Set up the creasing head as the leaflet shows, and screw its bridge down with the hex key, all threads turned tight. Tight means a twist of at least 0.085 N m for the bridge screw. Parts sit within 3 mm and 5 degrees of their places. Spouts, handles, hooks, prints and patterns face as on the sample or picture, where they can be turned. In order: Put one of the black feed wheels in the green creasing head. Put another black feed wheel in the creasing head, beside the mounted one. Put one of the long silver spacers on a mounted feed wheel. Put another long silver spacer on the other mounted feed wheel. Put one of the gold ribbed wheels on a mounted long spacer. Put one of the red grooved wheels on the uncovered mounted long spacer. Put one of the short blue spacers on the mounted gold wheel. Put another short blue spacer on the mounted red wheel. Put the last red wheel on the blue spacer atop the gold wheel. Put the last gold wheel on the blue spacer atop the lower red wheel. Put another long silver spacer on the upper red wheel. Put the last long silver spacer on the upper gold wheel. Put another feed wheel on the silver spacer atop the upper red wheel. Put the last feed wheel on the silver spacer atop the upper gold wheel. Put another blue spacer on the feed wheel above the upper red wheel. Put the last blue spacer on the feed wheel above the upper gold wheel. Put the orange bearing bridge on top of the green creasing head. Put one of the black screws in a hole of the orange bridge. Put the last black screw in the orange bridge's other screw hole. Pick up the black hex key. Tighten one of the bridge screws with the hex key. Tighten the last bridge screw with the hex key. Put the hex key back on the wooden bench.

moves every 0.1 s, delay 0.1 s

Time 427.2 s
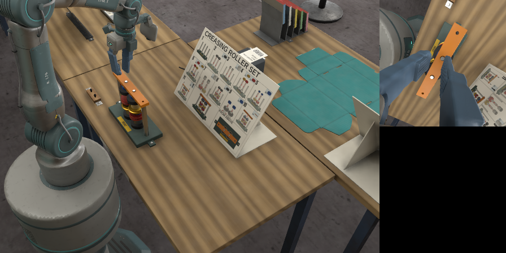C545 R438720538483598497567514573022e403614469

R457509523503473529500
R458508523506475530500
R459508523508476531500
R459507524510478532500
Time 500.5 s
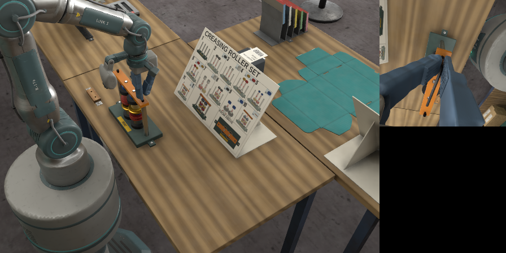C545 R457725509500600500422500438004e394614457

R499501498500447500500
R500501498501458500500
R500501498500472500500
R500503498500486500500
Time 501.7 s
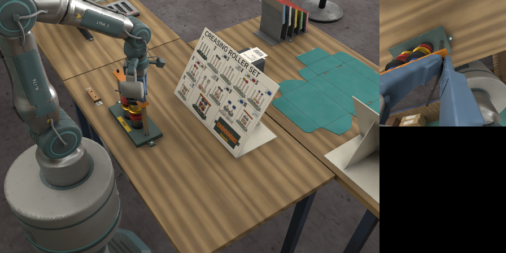C545 R457727509500600499486500401004e394614458

R499500501500556499500
R500500501500557500500
R500500501500557500500
R500500501500557500500
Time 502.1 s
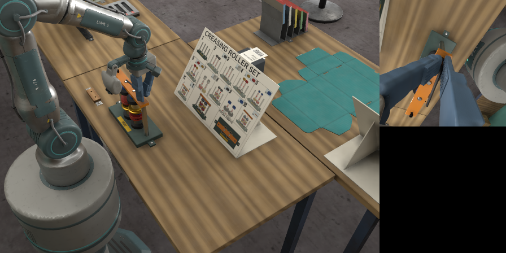C545 R456727509500600499421500439004e395614458

R501500501500557499500
R501500501500557499500
R501500500500557499500
R502500500501557499500
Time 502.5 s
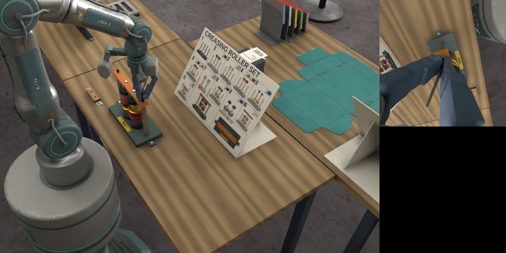C545 R457727510500600499402500519004e396614459

R502500500500557499500
R502500499500557499500
R502500499500557499500
R502500498500557499500
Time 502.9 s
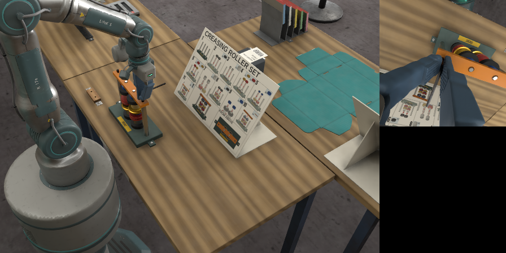C545 R457727510499600499449500586004e396614459

R501500498500557499500
R501500498500557499500
R501500498500557499500
R500500497499557499500
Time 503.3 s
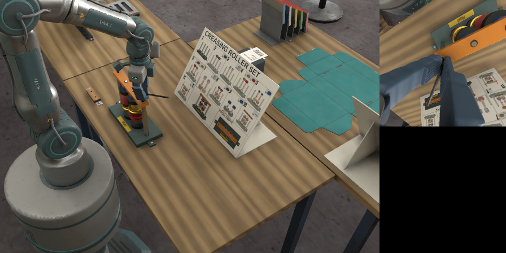C545 R458727510499600500530500595004e396614459

R500500497499556499500
R500500497499556499500
R499500497500557499500
R499500498500557499500
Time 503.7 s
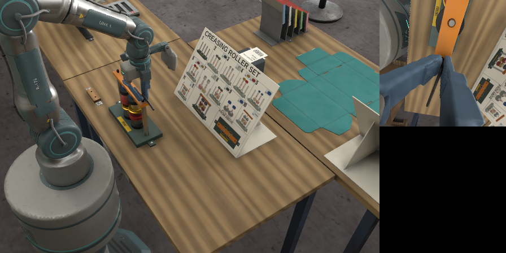C545 R458727509500600500591500541004e395614458

R499500498499557500500
R498500498499554500500
R499500499499540500500
R499500499500524499500
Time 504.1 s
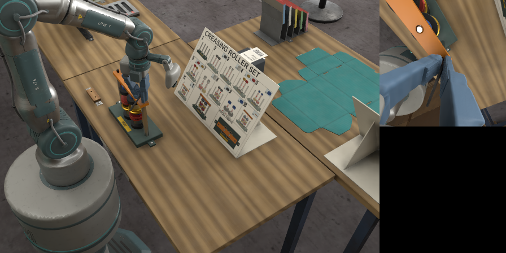C545 R458727508500600501592500460004e395614458

R499499499500511500500
R500498499500504500500
R500495499
R500491499500498499500
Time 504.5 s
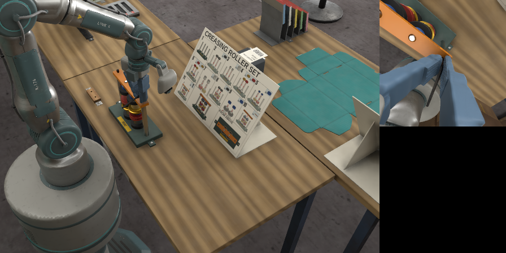C545 R457727508500600500581500441004e395614458

R500492499500490499500
R499497499500480500500
R500500500500465501500
R501499500500452501500
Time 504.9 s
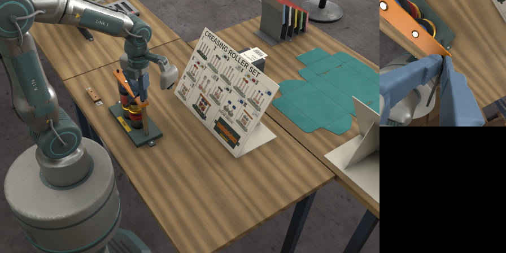C545 R458725508501600500589500454004e393614457

R501499500501446500500
R500499501501445500500
R499499501501445500500
R500499501501445500500
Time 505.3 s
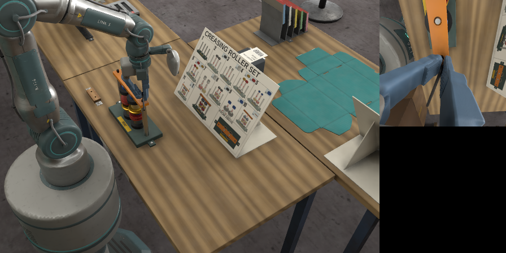C545 R458725509500600500596500529004e394614458

R500499501501445501500
R499499501500445501500
R499499501500445500500
R498499501501445500500
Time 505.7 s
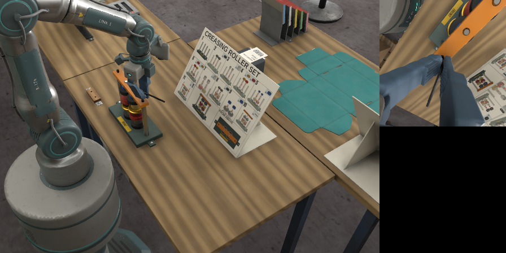C545 R458725509499600500543500590004e395614458

R498499500501446501500
R498499500501446501500
R498499500500445500500
R498499500500445500500
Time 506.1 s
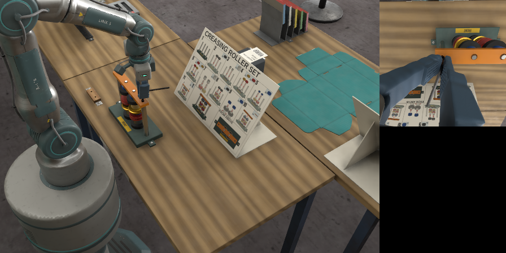C545 R458725510499600500464500593004e395614458

R497498499500445500500
R498499499501445501500
R498499498501445501500
R498499498500445500500
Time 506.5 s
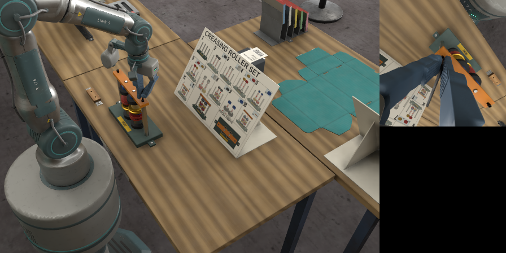C545 R457725510500600500407500536004e395614458

R498499498500445500500
R498499498500445500500
R499499498500445500500
R499499498501445500500
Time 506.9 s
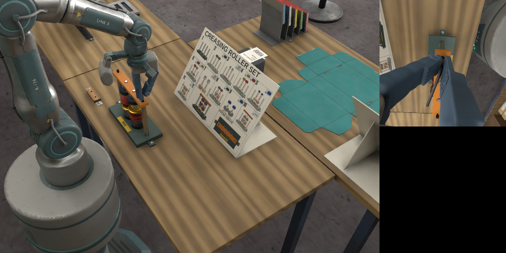C545 R457725509500600499411500455004e394614457

R499500498501445500500
R500501498500447500500
R500501498500458500500
R500501498500472500500
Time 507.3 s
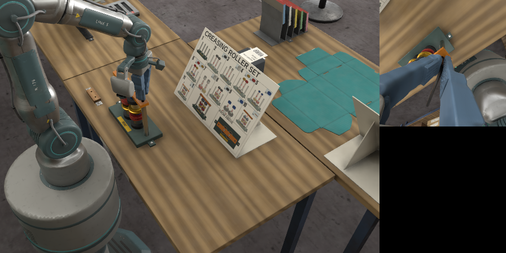C545 R457726509500600500471500404004e394614457

R499503498500486500500
R499504499
R499503500
hold
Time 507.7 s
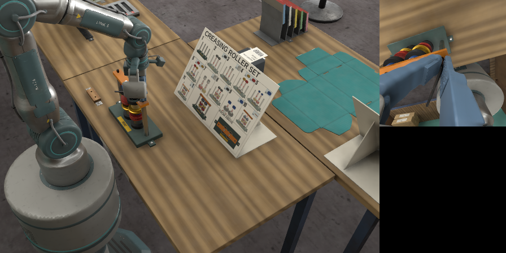C545 R457727509500600500498500400004e394614457

hold
R500500499500508500500
R499500500500518500500
R499500500500535499500
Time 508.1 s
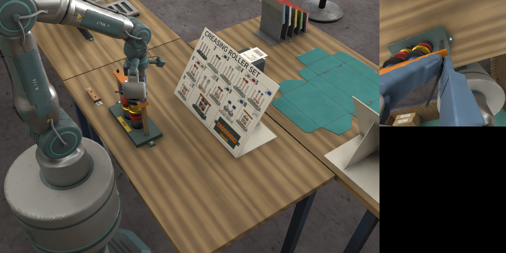C545 R457727509500600500493500400004e395614458

R499500501500550499500
R500500501500557500500
R500500501500556500500
R500500501500542500500
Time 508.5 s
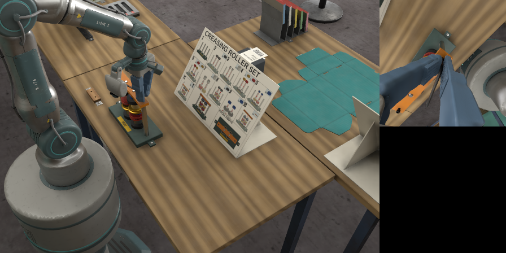C545 R456727509500600499434500425004e395614458

R500500500500525499500
R500499500501511500500
R500498500501504500500
R500494500
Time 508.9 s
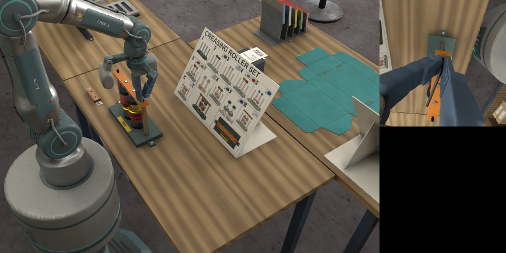C545 R456727509500600499409500459004e395614458

R500491499500499499500
R500493499500490499500
R499497499500479500500
R499499499500465501500
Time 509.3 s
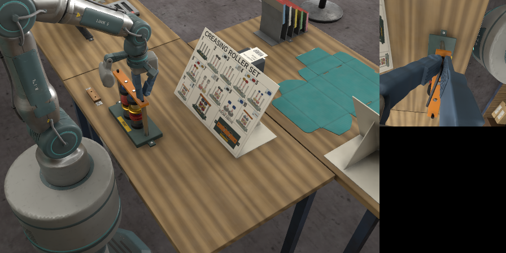C545 R457725509501600500411500454004e394614457

R499499498500454501500
R499500497501450500500
R499501497501451500500
R499501498500460500500
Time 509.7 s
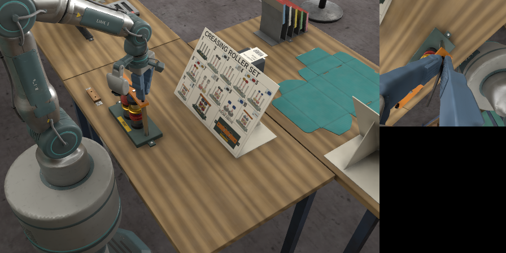C545 R457726509500600500455500411004e394614457

R500501499500472500500
R500503500500486499500
R499505499
R499503499500499500500
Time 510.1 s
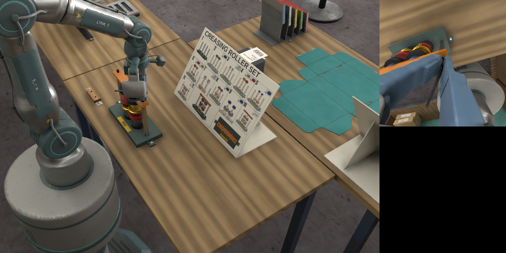C545 R457727509500600500497500400004e394614457

hold
hold
hold
hold
R499500500500508500500
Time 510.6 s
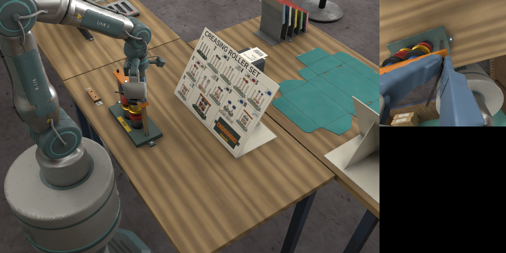C545 R457728509500600500498500400004e395614458

R499501500500518500500
R499501500500534499500
R499501501500548499500
R499501501500555500500
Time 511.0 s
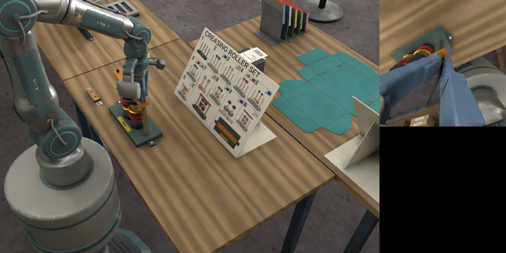C545 R457728509501600500471500404004e395614458

R500501501500556500500
R500501501500555500500
R500501501500555500500
R501501501500556500500
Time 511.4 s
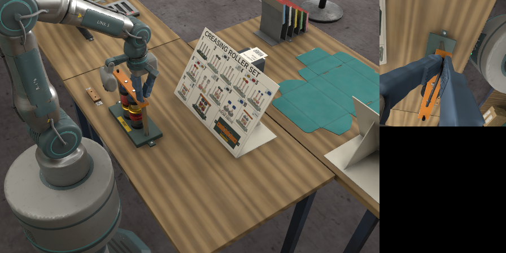C545 R456728509500600499411500455004e395614458

R501501501500556499500
R501501501500556499500
R502501500500556499500
R502501500500556500500
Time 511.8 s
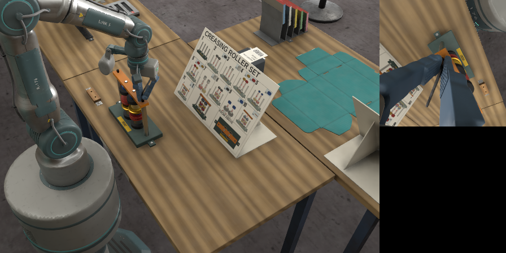C545 R457728510500600499406500535004e396614459

R502501499500556499500
R502501499500556499500
R502501499500555499500
R501501498500555499500
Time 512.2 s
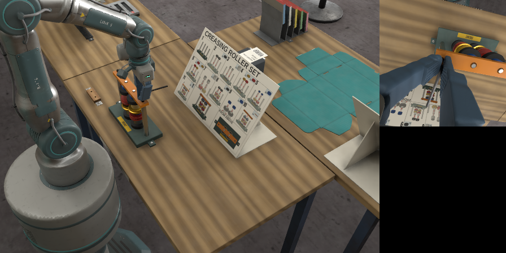C545 R458728510499600499463500593004e397614459

R501501498500554499500
R501501498500546499500
R500501498499536499500
R500501498499527499500
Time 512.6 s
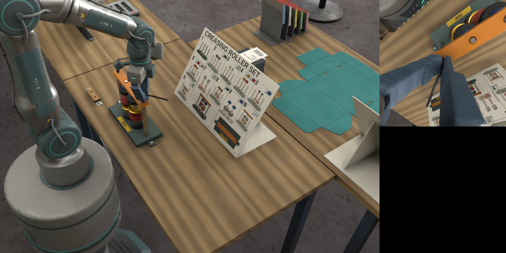C545 R458728509499600501537500593004e396614459

R500501498500521499500
R500501499500519499500
R500501499500519500500
R500501499500519500500
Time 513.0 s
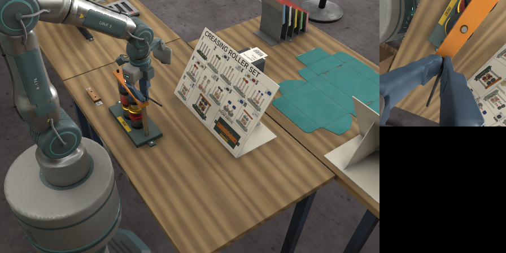C545 R458728509500600500566500575004e396614459

R500501498500519499500
R500501498500519499500
R500501499500518500500
R500501499499514500500
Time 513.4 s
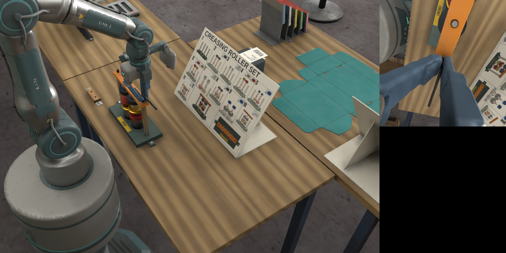C545 R458728509500600501584500554004e395614458

R500501499500510500500
R500499499501496500500
hold
hold
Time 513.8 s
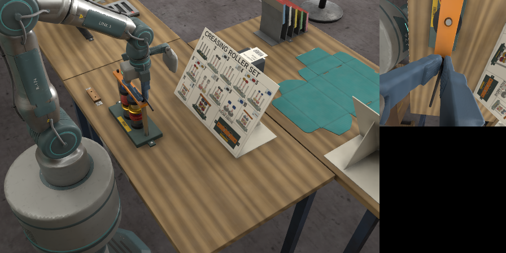C545 R458728509500600501589500546004e395614458

hold
hold
R499489499
R499480500500497500500
